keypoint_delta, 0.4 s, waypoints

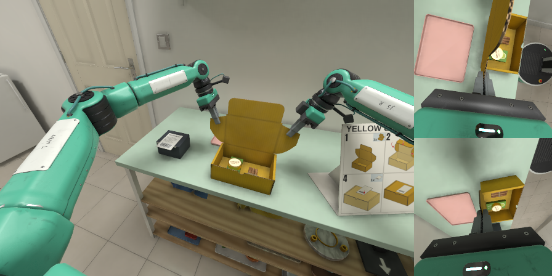R 308 340 526, -40 91 15, -35 0 -94, 2. L 44 344 626, 39 91 -16, -35 -1 -94, 2. Base. Head 21 34. Camera 533, 0 57 82, 100 0 0

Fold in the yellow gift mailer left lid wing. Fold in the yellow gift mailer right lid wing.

R499501497501500499503500508 L499503496504500508499500500
